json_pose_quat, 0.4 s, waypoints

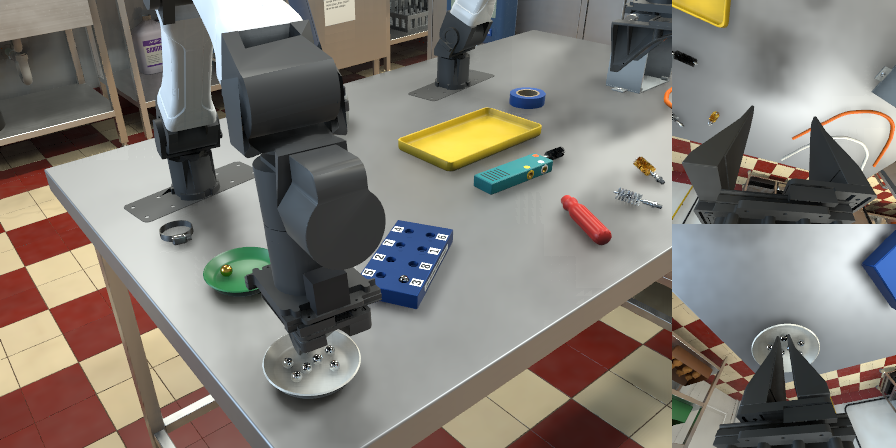R 443 -422 21, 11 -1 -99, 30 95 2, 10. L 395 294 111, 2 -2 -100, -6 100 -2, 75. Camera 810 -697 413, -65 57 -51, 68 73 -5
{"right": {"position": [0.443, -0.422, 0.021], "rotation": [0.053, 0.154, 0.987, 0.003], "gripper": 0.010}, "left": {"position": [0.395, 0.294, 0.111], "rotation": [0.009, -0.028, 1.000, -0.010], "gripper": 0.075}}

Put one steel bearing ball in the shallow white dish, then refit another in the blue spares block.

{"right": {"position": [0.444, -0.422, 0.017], "rotation": [0.052, 0.153, 0.987, 0.000], "gripper": 0.023}}
